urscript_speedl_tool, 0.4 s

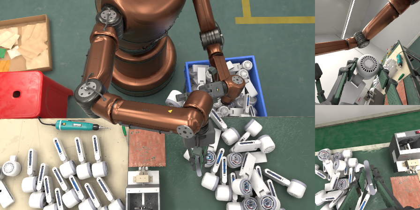R 134 1045 112, 9 86 -51, -99 0 -17, 15. L 71 1098 367, -91 -29 -30, -35 91 20, 59. Camera 1293, -1 96 30, 100 1 0

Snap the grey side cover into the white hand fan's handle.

speedl(in_tool([-0.121, -0.044, -0.121, 0.36, -0.02, -0.61]), a=5) # right
rq_move(234) # right
speedl(in_tool([0.000, 0.000, 0.000, 0.00, 0.00, 0.00]), a=5) # left
rq_move(163) # left
